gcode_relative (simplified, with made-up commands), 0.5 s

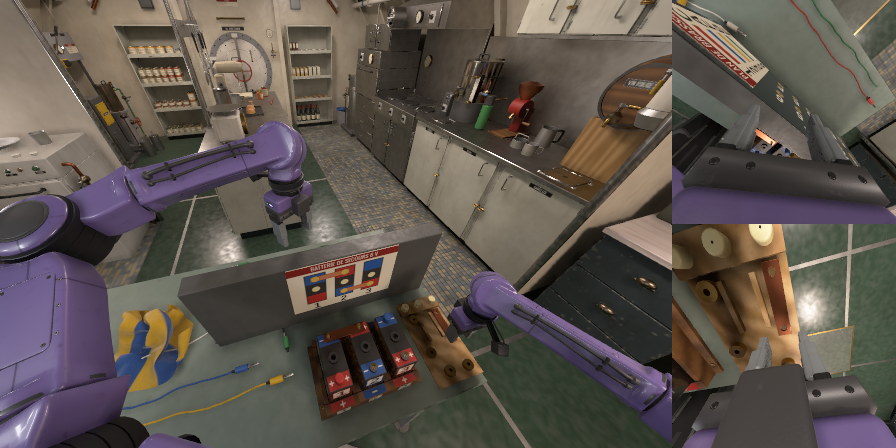R 472 -261 49, 0 0 -100, 45 -89 0, 40. L 502 198 323, 0 0 -100, 88 -48 0, 66. Base. Head 12 41. Camera 133 18 693, 74 16 -65, 21 -98 0

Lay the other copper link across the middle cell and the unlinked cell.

T1 G91 G1 X0.7 Y-1.4 Z-23.7 A-0.3 B-0.1 C0.5 S40.5
